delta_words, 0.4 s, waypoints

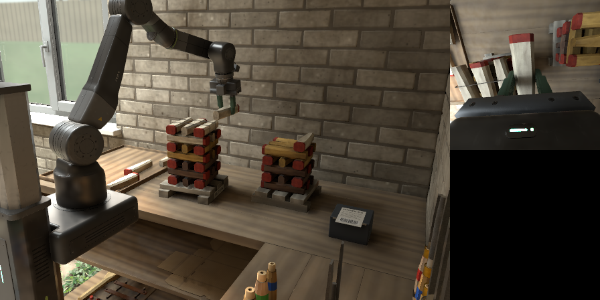R 11 287 1482, 8 98 18, 90 0 -44, 39. Base. Camera 625, 0 29 96, 100 -1 0

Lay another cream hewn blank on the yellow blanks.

R right 147 down 28 near 27 cw 1 close 13 B500500500
